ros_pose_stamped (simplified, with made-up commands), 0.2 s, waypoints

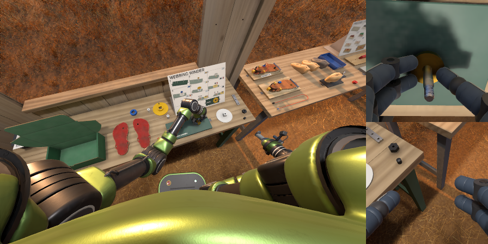R 320 -480 993, 65 -41 -64, -53 -85 0, 59, tips 0 -39 146, 12 38 146, -12 38 146. L 517 -145 843, 0 -3 -100, 21 -98 3, 20, tips 0 19 145, 12 -18 147, -12 -18 147. Base. Head -4 62. Camera 97 -6 1636, 47 -3 -88, -7 -100 0
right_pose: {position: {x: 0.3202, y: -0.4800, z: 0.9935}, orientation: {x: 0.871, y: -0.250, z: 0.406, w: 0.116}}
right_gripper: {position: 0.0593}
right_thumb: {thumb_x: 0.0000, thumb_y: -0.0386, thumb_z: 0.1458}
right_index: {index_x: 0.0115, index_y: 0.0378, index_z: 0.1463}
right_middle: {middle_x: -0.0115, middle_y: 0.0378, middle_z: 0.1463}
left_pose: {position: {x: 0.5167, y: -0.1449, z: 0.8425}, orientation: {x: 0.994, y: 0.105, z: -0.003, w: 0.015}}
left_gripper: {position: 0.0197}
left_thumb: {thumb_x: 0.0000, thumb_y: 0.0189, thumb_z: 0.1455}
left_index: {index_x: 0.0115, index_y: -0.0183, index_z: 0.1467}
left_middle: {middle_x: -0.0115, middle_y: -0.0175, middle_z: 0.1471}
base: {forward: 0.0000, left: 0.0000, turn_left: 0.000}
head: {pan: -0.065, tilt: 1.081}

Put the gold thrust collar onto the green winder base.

right_pose: {position: {x: 0.3202, y: -0.4799, z: 0.9935}, orientation: {x: 0.871, y: -0.250, z: 0.407, w: 0.116}}
right_gripper: {position: 0.0596}
right_thumb: {thumb_x: 0.0000, thumb_y: -0.0389, thumb_z: 0.1458}
right_index: {index_x: 0.0115, index_y: 0.0379, index_z: 0.1462}
right_middle: {middle_x: -0.0115, middle_y: 0.0379, middle_z: 0.1462}
left_pose: {position: {x: 0.5166, y: -0.1448, z: 0.8373}, orientation: {x: 0.994, y: 0.105, z: -0.002, w: 0.016}}
left_gripper: {position: 0.0050}
left_thumb: {thumb_x: 0.0000, thumb_y: -0.0009, thumb_z: 0.1361}
left_index: {index_x: 0.0115, index_y: -0.0030, index_z: 0.1402}
left_middle: {middle_x: -0.0115, middle_y: -0.0005, middle_z: 0.1402}
base: {forward: 0.0001, left: 0.0001, turn_left: 0.000}
